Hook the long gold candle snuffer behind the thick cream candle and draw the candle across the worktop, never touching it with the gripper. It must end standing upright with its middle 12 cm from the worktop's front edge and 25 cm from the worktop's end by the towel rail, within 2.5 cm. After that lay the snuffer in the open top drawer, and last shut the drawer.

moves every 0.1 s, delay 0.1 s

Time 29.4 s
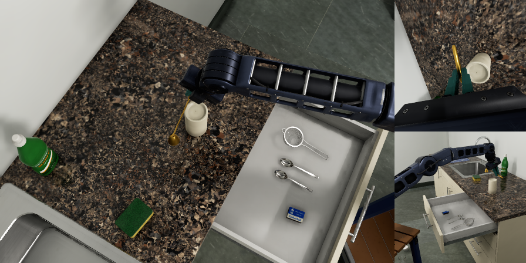C568 R495733376469592525583539461009e635687331

R516503535500523500500
R517503536500521500500
R516504533500515499500
R513503526500509500500
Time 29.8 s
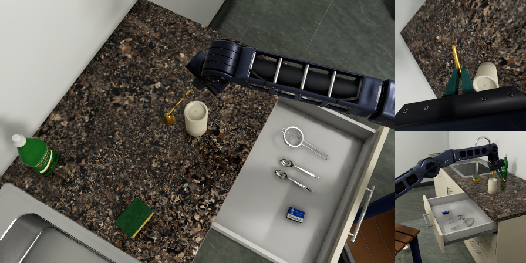C568 R500734385475592531572539442009e634690334

R508502516
R504501508
hold
hold
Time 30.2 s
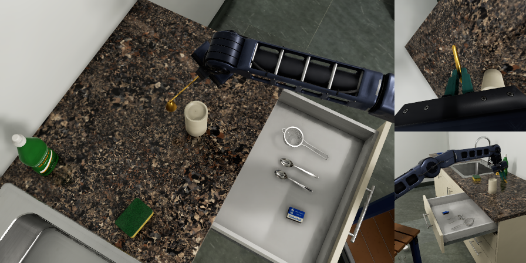C568 R504735394479592534565539435009e635689336

hold
R500509500
R500522500
R499540500
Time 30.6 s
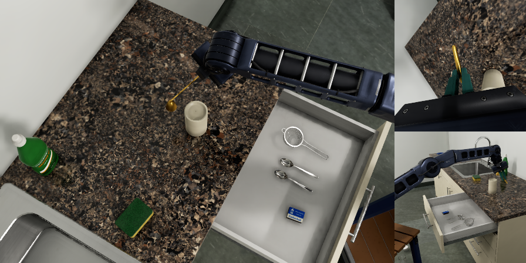C568 R504735394479592534565539435009e635689336

R499553499
R499561499
R500563499
R503556499
